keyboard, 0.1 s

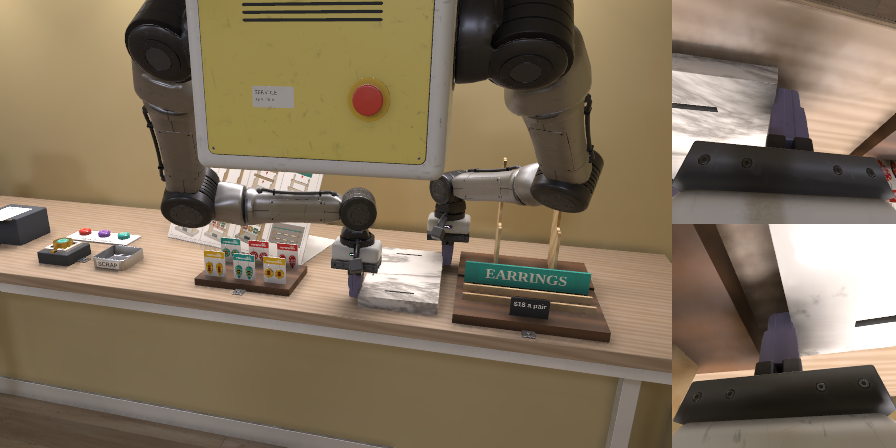R 266 504 1224, 2 100 -1, -97 2 25, 0. L 43 501 1048, -1 100 0, -97 -1 24, 0. Base. Camera 508, 0 32 95, 100 0 0

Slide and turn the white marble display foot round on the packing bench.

R> a1 w1 L> s1
